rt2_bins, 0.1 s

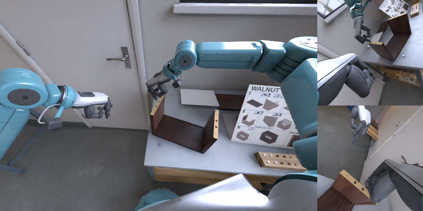R 500 -108 993, -4 -3 -100, 61 79 -5, 0, tips 22 44 81, 18 46 124, 6 43 74. L 449 107 996, 0 -2 -100, -55 84 -2, 0, tips 21 -44 80, 17 -48 125, 6 -44 74. Base. Head -16 48. Camera 155 -21 1332, 64 -18 -74, -27 -96 0

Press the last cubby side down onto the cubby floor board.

0 132 122 131 140 121 129 255 127 129 128 128 127 128 128 128 128 127 113 129 123 126 131 255 128 128 128 128 128 128 128 128 128 128 128 128 128 128
